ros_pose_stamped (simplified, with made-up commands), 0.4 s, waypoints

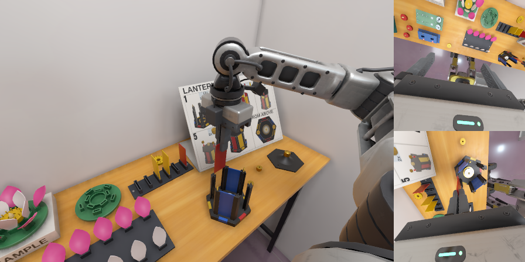R 352 -334 199, -1 0 -100, -100 0 1, 2. L 400 140 469, 0 0 -100, 0 -100 0, 110. Base. Camera 109 -56 482, 65 -52 -55, -63 -78 0
right_pose: {position: {x: 0.3519, y: -0.3335, z: 0.1993}, orientation: {x: 0.707, y: -0.707, z: -0.002, w: 0.003}}
right_gripper: {position: 0.0018}
left_pose: {position: {x: 0.4001, y: 0.1402, z: 0.4694}, orientation: {x: 1.000, y: 0.000, z: 0.000, w: 0.001}}
left_gripper: {position: 0.1100}
base: {forward: 0.0000, left: 0.0000, turn_left: 0.000}

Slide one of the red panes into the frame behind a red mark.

right_pose: {position: {x: 0.3523, y: -0.3360, z: 0.1915}, orientation: {x: 0.704, y: -0.710, z: -0.002, w: 0.003}}
right_gripper: {position: 0.0000}
base: {forward: -0.0001, left: 0.0000, turn_left: 0.000}
